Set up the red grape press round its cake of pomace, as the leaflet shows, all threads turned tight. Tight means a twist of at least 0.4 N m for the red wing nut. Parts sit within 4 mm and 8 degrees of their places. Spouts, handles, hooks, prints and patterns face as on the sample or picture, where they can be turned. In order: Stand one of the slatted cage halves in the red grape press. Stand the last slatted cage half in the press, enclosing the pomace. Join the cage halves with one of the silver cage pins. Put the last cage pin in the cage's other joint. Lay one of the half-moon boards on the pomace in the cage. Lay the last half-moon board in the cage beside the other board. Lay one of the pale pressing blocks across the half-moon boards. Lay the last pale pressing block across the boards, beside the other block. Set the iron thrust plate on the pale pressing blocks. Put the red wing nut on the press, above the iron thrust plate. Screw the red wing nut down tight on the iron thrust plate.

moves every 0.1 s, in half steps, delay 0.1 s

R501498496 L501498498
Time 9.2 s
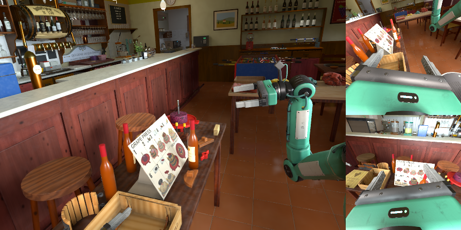C520 R554552445403514519516478596110e626634447 L482599348540519590583535456110e509647245

L502498499
L503496505500502500500
R502498499 L504494516499504498500e483486502
L505490528497504495500e471474501
L506490539495506495500e462464503
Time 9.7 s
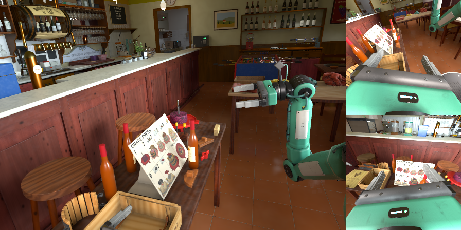C520 R554552445403514519516478596110e626634448 L483599351541519589582534455110e506645245

L506490547491506494500e455454505
L505494553490504491500e450444503
L500500556488504491500e446436502
L494506556484500490500e444426502
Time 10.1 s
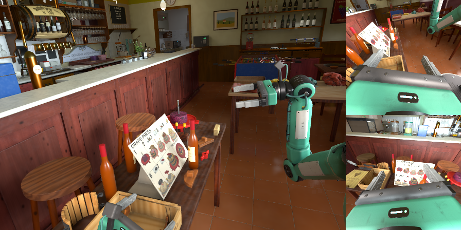C520 R554552445403514519516479596110e626634447 L484597360546521586582528450110e499637246

L482514553480496491500e444418500
L470522546478490490500e445410496
L455528538478486490500e450406495
L437530527477480492500e455402490
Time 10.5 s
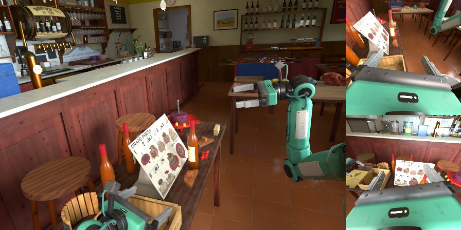C520 R554552445403514519516479596110e626634447 L481600372546530584585514449110e487620246

L422532515477474494500e462402488
L409530499479470494500e469404484
L400526487480468497500e475408483
L395520475484468500500e482414483
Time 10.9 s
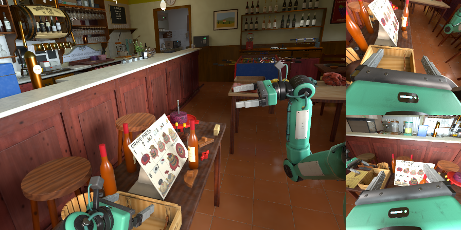C520 R554552445403514519516479596110e626634447 L465607376534541585593502462110e479600243

L395514467485468500500e488424484
L401506460489470501500e491434487
L412502458491472502500e495446486
L429498463493478502500e499458487
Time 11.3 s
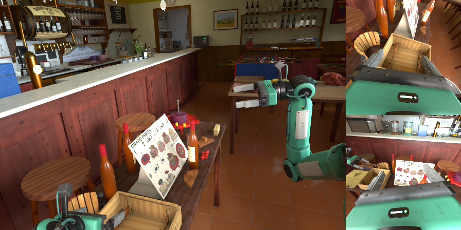C520 R554552445403514519516478596110e626634448 L443611370515550585599498484110e476584239

L449496472495484503500e500470494
L468496481498490501500e501480496
L486498490
L499498498499498502500
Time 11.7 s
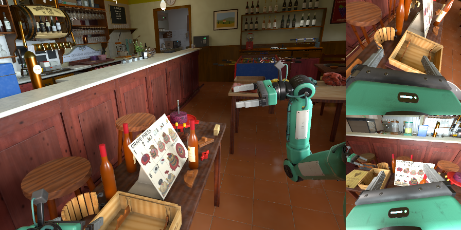C520 R554552445403514519516478596110e626634447 L431611364504553585600499496110e476577237

L502500499
hold
hold
hold
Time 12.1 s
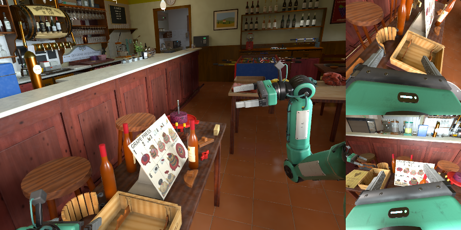C520 R554552445403514519516478596110e626634447 L431611364502553585600500497110e476576237

hold
L505496497
hold
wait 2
B502499500
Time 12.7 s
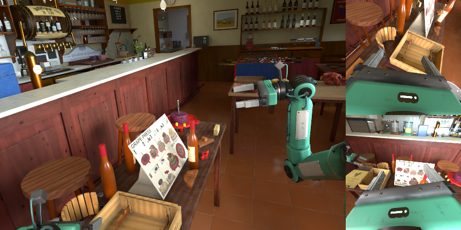C520 R554552445403514519516478596110e626634447 L431611364502553585600500497110e476576236

B509494502
B520487504
B532480506
B542474507
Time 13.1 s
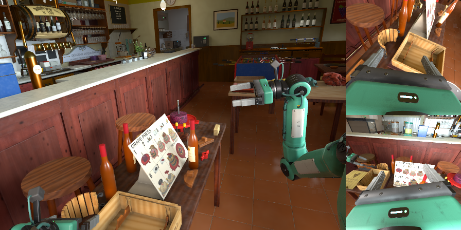C520 R548551451403514518515478596110e619634454 L426611369501553585600500498110e472576243

B549470509
B553467510
B554466510
B553467510
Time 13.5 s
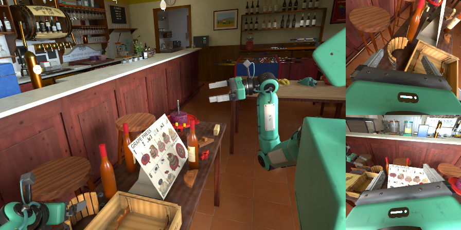C520 R532552468402514516513479597110e606634469 L411611383500553585600500501110e462576255

B548471509
B539476508
B530481506
B518488503
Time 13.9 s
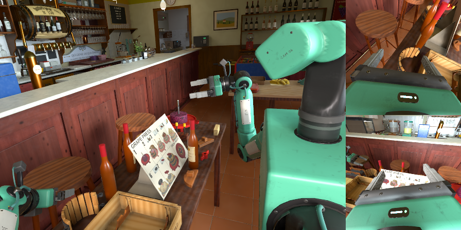C520 R514552485402515513510479597110e588634488 L396611396498554584600500503110e450576270

hold
hold
hold
hold
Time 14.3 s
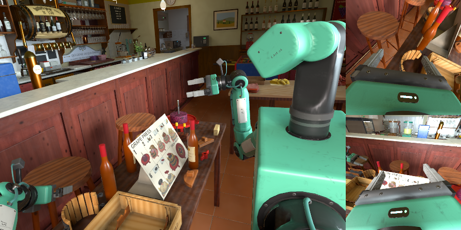C520 R513551486402514513510478597110e584633493 L395610397497553585600500503110e447576273

hold
hold
hold
hold
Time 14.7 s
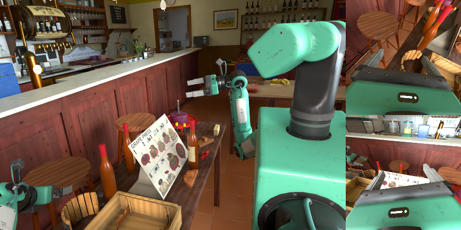C520 R512552487402514513510479597110e584634492 L395611398497553585600500503110e447576273

hold
hold
L498518506500512500460
L499540512500524500460
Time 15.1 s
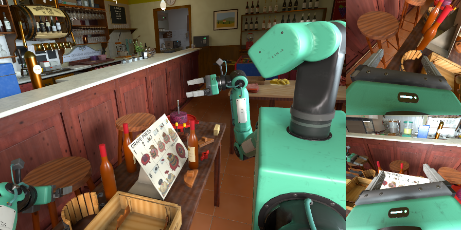C520 R513552487402514513510478597110e584634492 L394612398500553585600500500104e447577275

L500554516500530500460
L501552519502532501460
L507548520502532501500
L509542521500528500500
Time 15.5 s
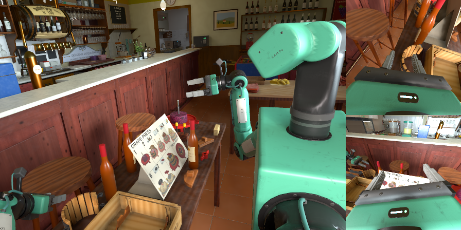C520 R512552487402514513510478597110e584634493 L394623403519553583597500478042e446588287

L507522512
L503506503500504500500
hold
hold
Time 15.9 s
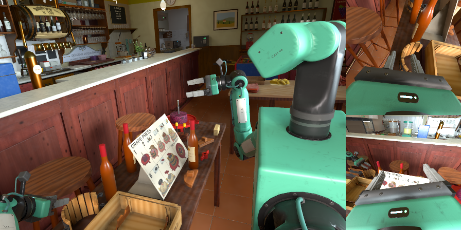C520 R512552487402514513510479597110e584634493 L395626405525553581596500471042e446590292

L507508514
L511518528
L515532537
L513540536
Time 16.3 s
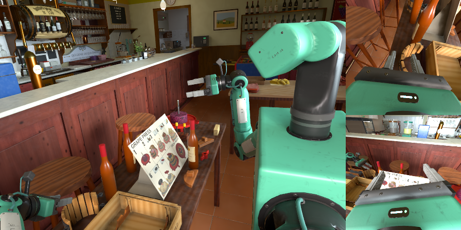C520 R512552487402514513510479597110e584634492 L397630410525553581596500471042e446592296

L509540523
L506532508
L502518499
hold
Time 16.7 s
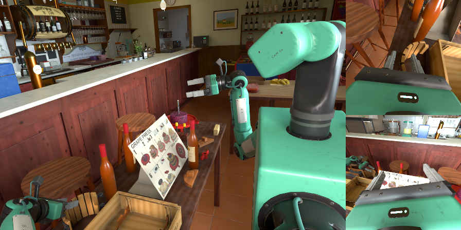C520 R512552487402514513510479597110e584634493 L398637413525553581596500471042e447595300

hold
L503498497500500500460
L501498496500500500460
L501498496500500500466
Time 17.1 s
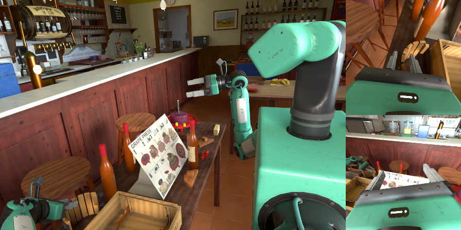C520 R512552487402514513510479597110e584634493 L398638413525553581596500471024e447596300

hold
hold
hold
L502470499
L502438499
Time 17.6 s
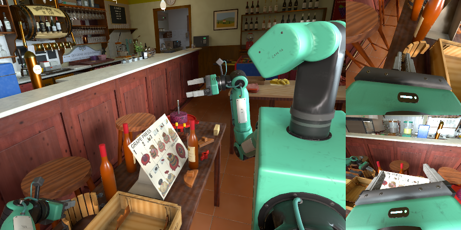C520 R512552487402514513510479597110e584634492 L398638413525553581596500471012e447596300

L501404496
L502392492500502500500e490442491
L500384492e491440494
L500384492e492442498
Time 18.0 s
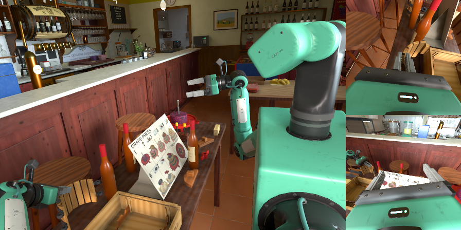C520 R512552487402514513510478597110e584634492 L398618412525553581596500471012e445587297

L500388492501502498500e495444503
L500386492
L502388492502502501500
L501386490502502501500
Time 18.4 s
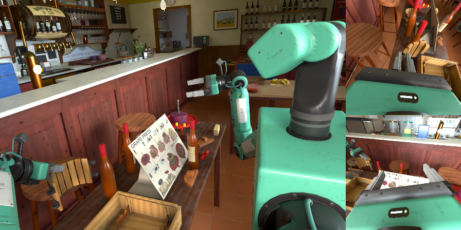C520 R512552487402514513510479597110e584634493 L398596411526553580595499470012e444574296

L501386490
L501386490
L503386490500502500500
L503390490
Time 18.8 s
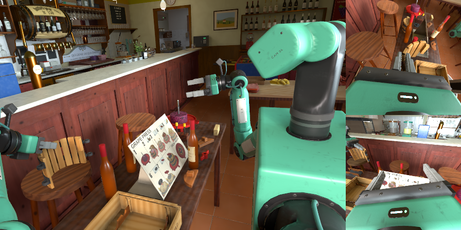C520 R512552487402514513510478597110e584634493 L397572410527553580595500469012e444563297

L502408494
L502430494
L502460494
hold
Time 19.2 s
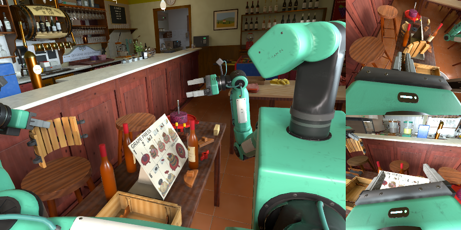C520 R512552487402514513510479597110e584634493 L397555409527553580595500468012e446553301

L501496496
hold
hold
B500498500
B500493500
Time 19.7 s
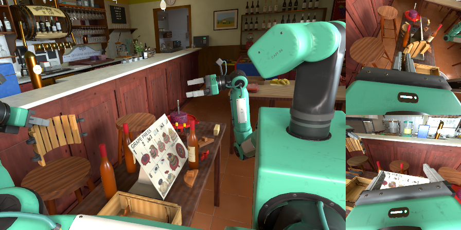C520 R512552487402514513510479597110e584634493 L397555409527553580595500468012e446552302

B500488500
B500482500
B500478500
B500473500
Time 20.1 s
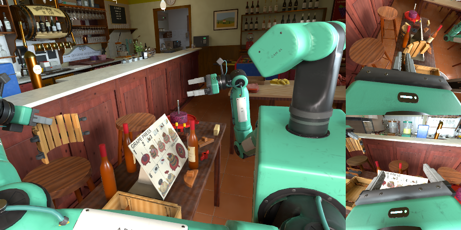C520 R514552491402514513510478597110e585634497 L398555413527553580595500468012e448552306

B499468499
B499464499
B499459500
B500455500
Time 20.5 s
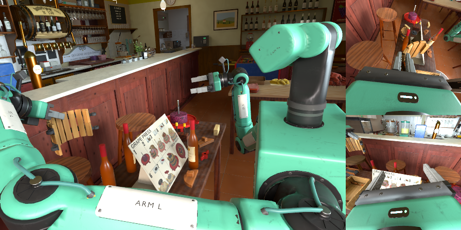C520 R519552503402514513510478597110e590634509 L403555425527553580595500468012e452553318

B500450500
B500447499
B499443499
B499440499
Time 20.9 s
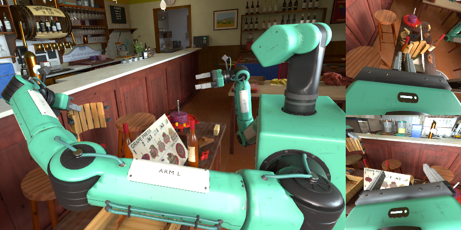C520 R525552522402514513510478597110e597634528 L410555444527553580595500468012e459552337

B499437500
B499434500
B499431499
B499429499
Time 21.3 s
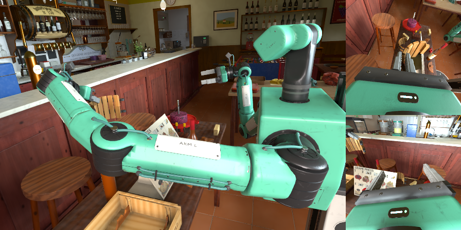C520 R535552547402514514510478597110e606634553 L419555469527553580595500468012e468552362

B500427499
B499425500
B499424499
B499423499
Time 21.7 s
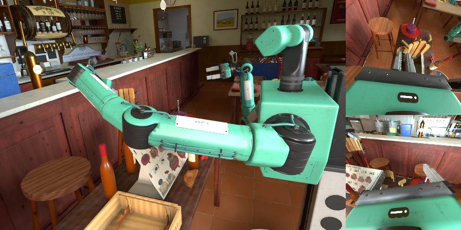C520 R546552576402514514510478597110e617634581 L430555498528553580595500467012e479552391

L505496497 B500423499
B499422500
B499422500
B499422499
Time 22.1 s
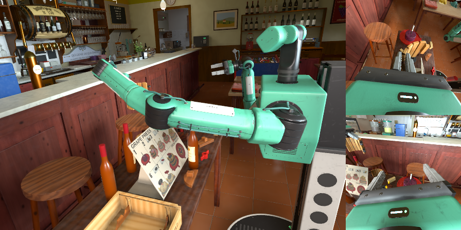C520 R558552606402514514511479597110e629634611 L442555529528553580595500467012e490553421

B499422499
B499425499
B499425499
B499427499
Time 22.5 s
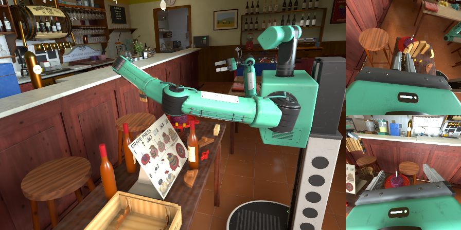C520 R570552637402514514511479597110e641634642 L454555560528553580594500467012e501553452

B499429500
B500431500
B500434499
B499437499
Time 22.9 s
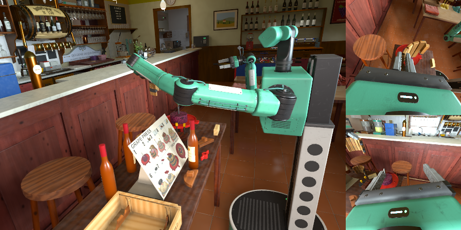C520 R581552665402514514511479597110e652634670 L464555588528553580594500467012e512553480

B499440499
B499444500
B499447500
B499451500
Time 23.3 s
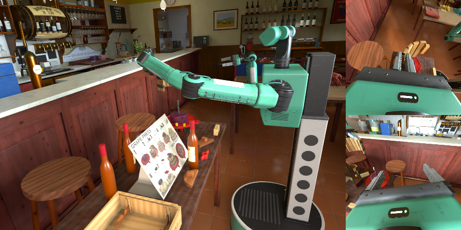C520 R590552689402514514511479597110e661634693 L474555612528553580594500467012e521553504

B500455499
B500459499
B500464500
B500469500
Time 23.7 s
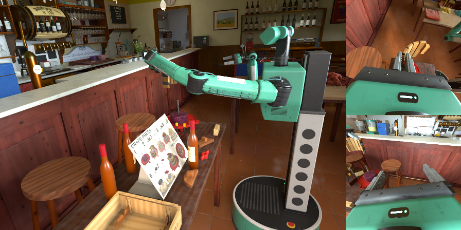C520 R598552709402514515511479597110e670634715 L481555632528553580594500467012e529553526

B500474500
B499478500
B499483500
B500488500
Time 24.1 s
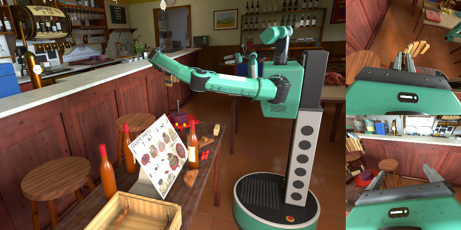C520 R601552717402514515511479597110e672633722 L485555641528553580594500467012e532553533

B500494500
hold
hold
hold
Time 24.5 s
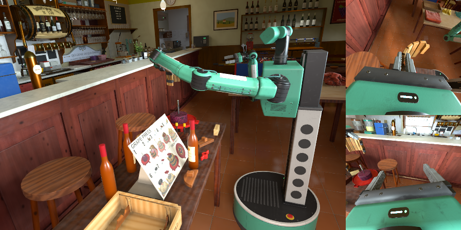C520 R602552721402514515511479597110e674633725 L486555644528553580594500467012e533553536

hold
hold
L495518497
L487542493
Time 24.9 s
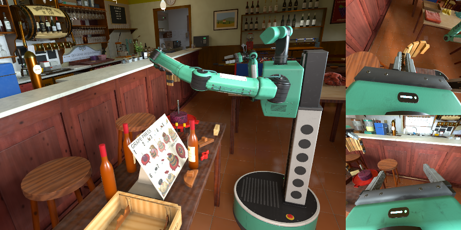C520 R602552720402514515511479597110e674634725 L486555644528553580594500467012e533553536

L479570493
L475586492
L477594492
L481596493
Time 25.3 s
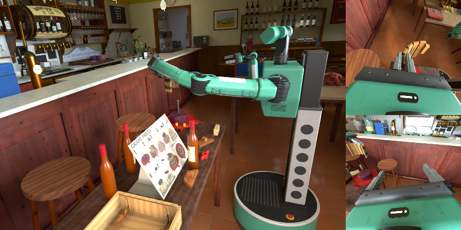C520 R602552720402514515511479597110e674634725 L482568643528553580594500467012e532560536

L484598492
L488598491
L492600490
L499600489
